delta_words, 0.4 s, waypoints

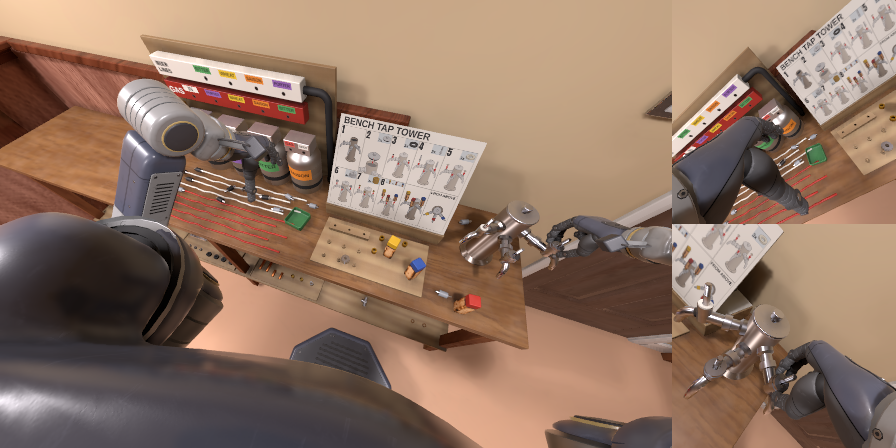R 555 503 251, 0 100 0, 9 0 100, 21, tips 15 29 124, 24 66 125, 6 63 125, -10 41 57, -22 41 52. L -161 373 359, 0 100 0, -34 0 -94, 96, tips 15 12 123, 21 -106 124, 4 -106 125, -13 -107 122, -28 -104 102. Base. Camera 1504, 0 85 53, 100 0 0

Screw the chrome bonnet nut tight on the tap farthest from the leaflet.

R left 1 away 2 cw 33 close 15t504526491i498486496m499490496r499501499l500501499 L right 0 B500500500
